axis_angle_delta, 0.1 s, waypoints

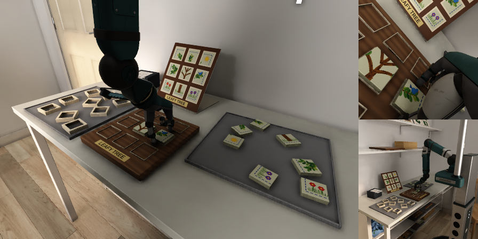R 488 -18 41, 1 -11 -99, 100 8 0, 40, tips 15 8 125, 15 82 125, 6 44 68. Camera 172 -353 351, 66 56 -50, 66 -75 2

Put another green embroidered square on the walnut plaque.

position: 0.7 -2.8 2.9; rotation: -0.76 -0.02 -0.65 0.1; gripper: 4.2; thumb: 0.1 0.0 0.0; index: 0.1 0.3 0.0; middle: 0.0 -0.1 0.6
